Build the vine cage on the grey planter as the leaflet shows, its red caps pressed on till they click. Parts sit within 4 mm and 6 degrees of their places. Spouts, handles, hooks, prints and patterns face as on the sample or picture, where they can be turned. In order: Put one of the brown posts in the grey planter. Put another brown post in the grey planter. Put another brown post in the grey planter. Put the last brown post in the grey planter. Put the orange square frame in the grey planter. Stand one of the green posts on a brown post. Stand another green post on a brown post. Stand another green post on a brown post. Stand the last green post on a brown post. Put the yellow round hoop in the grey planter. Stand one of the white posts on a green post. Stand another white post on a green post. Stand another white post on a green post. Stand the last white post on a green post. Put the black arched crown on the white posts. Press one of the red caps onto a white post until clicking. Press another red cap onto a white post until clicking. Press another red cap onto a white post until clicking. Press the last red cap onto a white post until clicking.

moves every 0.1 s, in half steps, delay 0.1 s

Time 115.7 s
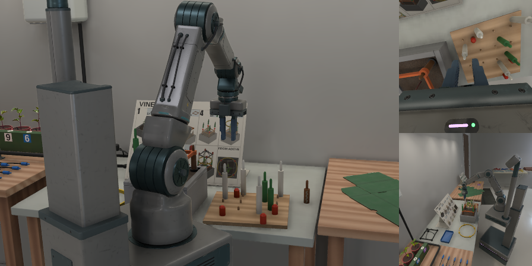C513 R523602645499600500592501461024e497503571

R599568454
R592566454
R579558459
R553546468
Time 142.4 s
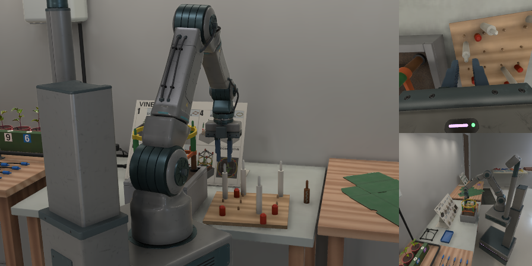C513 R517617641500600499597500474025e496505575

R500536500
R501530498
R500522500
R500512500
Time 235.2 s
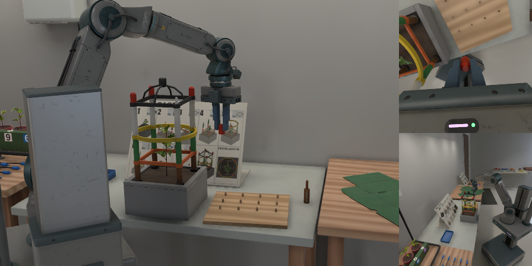C513 R514583611500600500585500447018e438501568

R411404510
R409406508
R414412509
R422424507
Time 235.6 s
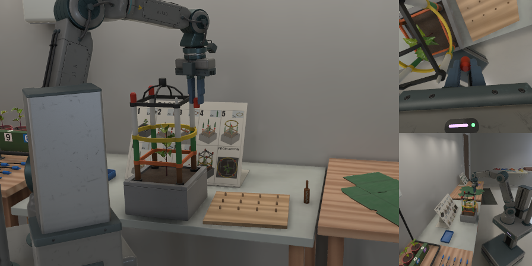C513 R493561614500600500585499447018e427494556

R439448507
R461472505
R482490502
hold
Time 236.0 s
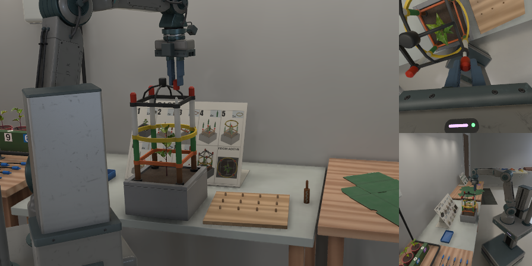C513 R481550615500600499585500447018e422492549

R500500500
hold
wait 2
R503512499
R504524501
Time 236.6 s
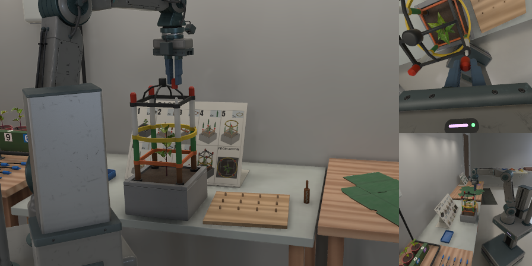C513 R480549615500600499585500448018e422492549

R506534499
R504534501
R503534499
R500532500
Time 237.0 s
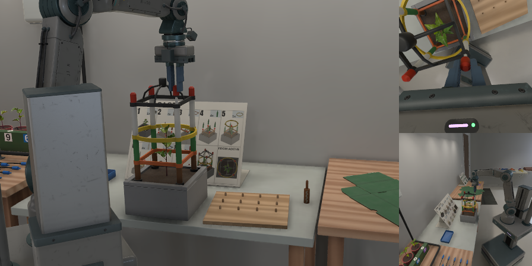C513 R481555615500600499585500448018e422492550

R500534500
R500532500
R500534500
R499542502
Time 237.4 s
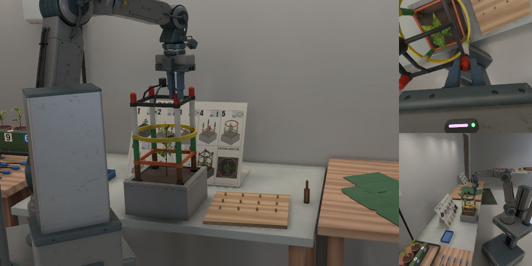C513 R481560615500600500585500448018e423492550

R499544502
hold
hold
R501524503
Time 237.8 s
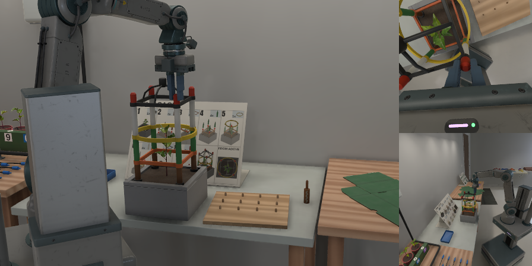C513 R481561615501600501585500448018e422492550

R501508503
R499502502
R499500502500500500519
hold
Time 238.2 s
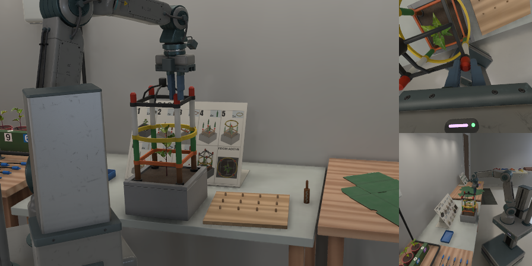C513 R481561615500600500585500448018e423492550

R500500500
hold
R500498500
R500488500
R499474497500500500534
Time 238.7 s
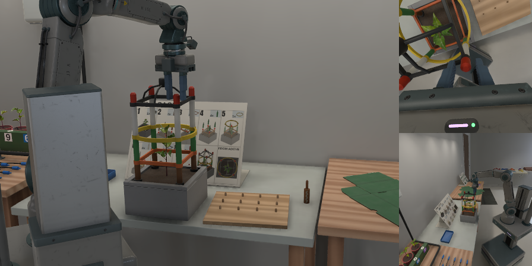C513 R481561615500600500585500448037e422492550

R500452493
R503436485
R508434467
R510444454
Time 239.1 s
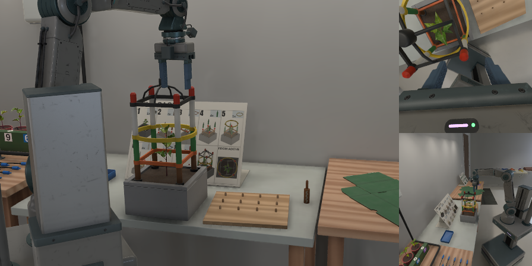C513 R481550613500600500585500448071e422491548

R509466455
R504488469
R502502487
R501502496
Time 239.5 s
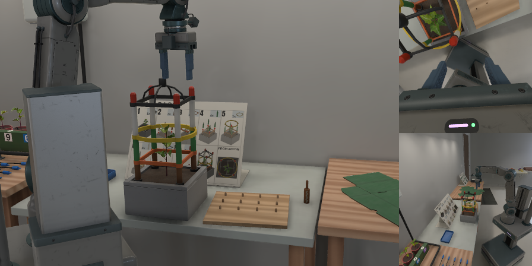C513 R483544605500600500585500448071e422490542

hold
hold
hold
hold
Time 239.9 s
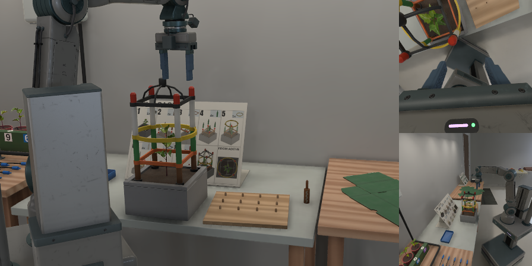C513 R483544605500600500585500448071e421490542

hold
hold
hold
hold
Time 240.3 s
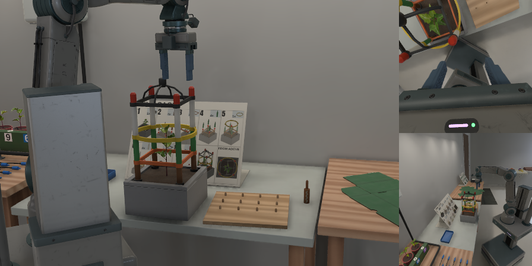C513 R483544605500600500585500448071e421490542

done
